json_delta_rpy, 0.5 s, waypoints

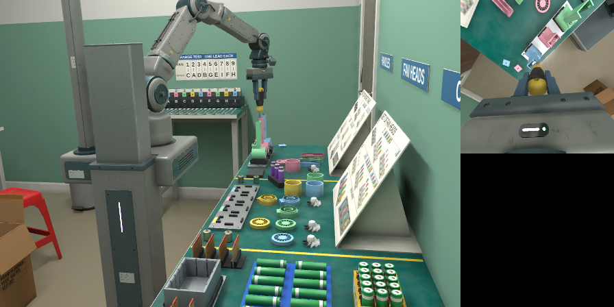R 574 -297 1056, -1 0 -100, -75 66 1, 31. Base. Camera -1285 -549 1285, 95 20 -24, 20 -98 -4

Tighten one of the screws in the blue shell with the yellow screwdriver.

{"arm": {"position": {"x": -2.0, "y": 3.6, "z": -2.2}, "rotation": {"roll": -0.3, "pitch": 0.0, "yaw": -65.0}, "grip": 0.00}}
